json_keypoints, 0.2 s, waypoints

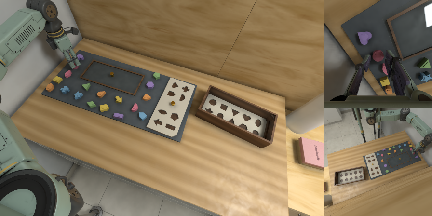R 740 363 52, 0 0 -100, -43 -90 0, 39. Base. Camera 313 -213 660, 48 12 -87, 33 -94 5
{"arm": {"points": [740.3, 363.6, 171.5, 753.0, 390.0, 51.4, 727.4, 336.6, 51.6]}, "base": [0.0, 0.0, 0.000]}

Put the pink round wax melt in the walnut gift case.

{"arm": {"points": [740.1, 363.7, 161.0, 752.9, 389.9, 40.9, 727.2, 336.5, 41.1]}, "base": [-0.2, -0.2, 0.000]}
